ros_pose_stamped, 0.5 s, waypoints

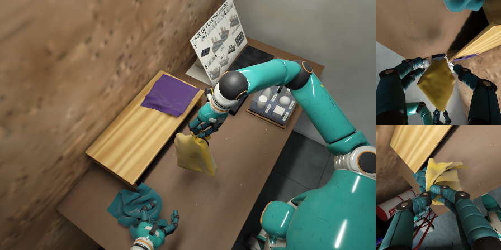R 486 -73 407, 27 21 -94, -61 -71 -34, 0, tips 0 -10 144, 12 -8 142, -12 1 146. L 483 167 220, 19 -81 -56, 97 6 25, 59, tips 0 39 145, 12 -38 146, -12 -38 146. Base. Camera 280 269 1121, 30 -41 -86, -84 -55 -4
right_pose: {position: {x: 0.4865, y: -0.0732, z: 0.4068}, orientation: {x: -0.921, y: 0.349, z: -0.091, w: 0.150}}
right_gripper: {position: 0.0000}
right_thumb: {thumb_x: 0.0000, thumb_y: -0.0100, thumb_z: 0.1440}
right_index: {index_x: 0.0115, index_y: -0.0075, index_z: 0.1416}
right_middle: {middle_x: -0.0115, middle_y: 0.0014, middle_z: 0.1464}
left_pose: {position: {x: 0.4831, y: 0.1671, z: 0.2196}, orientation: {x: 0.644, y: 0.602, z: -0.233, w: 0.410}}
left_gripper: {position: 0.0594}
left_thumb: {thumb_x: 0.0000, thumb_y: 0.0388, thumb_z: 0.1452}
left_index: {index_x: 0.0115, index_y: -0.0378, index_z: 0.1464}
left_middle: {middle_x: -0.0115, middle_y: -0.0376, middle_z: 0.1465}
base: {forward: 0.0000, left: 0.0000, turn_left: 0.000}

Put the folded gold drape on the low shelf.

right_pose: {position: {x: 0.4863, y: -0.0770, z: 0.4071}, orientation: {x: -0.968, y: 0.198, z: -0.103, w: 0.116}}
right_thumb: {thumb_x: 0.0000, thumb_y: 0.0108, thumb_z: 0.1323}
right_index: {index_x: 0.0115, index_y: -0.0150, index_z: 0.1369}
right_middle: {middle_x: -0.0115, middle_y: -0.0185, middle_z: 0.1354}
left_pose: {position: {x: 0.4778, y: 0.1625, z: 0.2182}, orientation: {x: 0.636, y: 0.599, z: -0.251, w: 0.417}}
left_gripper: {position: 0.0599}
left_thumb: {thumb_x: 0.0000, thumb_y: 0.0391, thumb_z: 0.1453}
left_index: {index_x: 0.0115, index_y: -0.0374, index_z: 0.1464}
left_middle: {middle_x: -0.0115, middle_y: -0.0380, middle_z: 0.1464}
base: {forward: 0.0002, left: 0.0000, turn_left: 0.000}
